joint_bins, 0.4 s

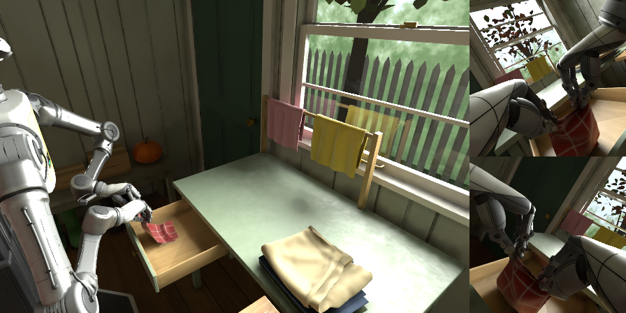R joints 2 47 -72 129 -45 -54 83, 372 -91 856, 36 23 -90, 86 28 42, 0, tips 17 43 134, 26 55 136, 7 54 136, -11 51 131. L joints 50 32 -124 123 -45 -91 120, 367 -7 863, 44 -31 -84, -79 31 -53, 0, tips 17 -44 135, 26 -54 136, 9 -55 136, -12 -51 132. Torso joints 799. Base. Camera 193 -1049 1598, 48 74 -46, 83 -55 -2

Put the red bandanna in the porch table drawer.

117 127 125 118 108 135 140 0 128 128 128 128 128 128 128 128 128 128 128 128 108 126 131 118 114 131 122 0 128 128 128 128 128 128 128 128 128 128 128 128 128 128 128 128
